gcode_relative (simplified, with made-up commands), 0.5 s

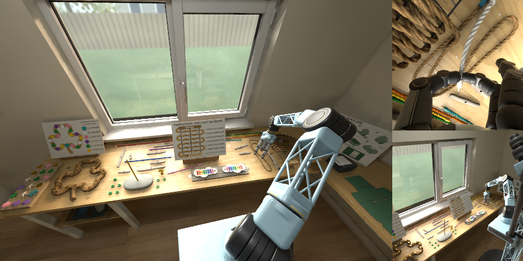R 662 -516 63, -4 5 -100, -64 77 7, 1, tips 0 -5 158, 30 94 176, 0 19 159, -30 94 176. Base. Camera 24 187 905, 75 -14 -65, -19 -98 0

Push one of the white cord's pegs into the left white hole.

G91 G1 X4.5 Y7.1 Z15.7 A0.0 B0.0 C3.0 S0.0
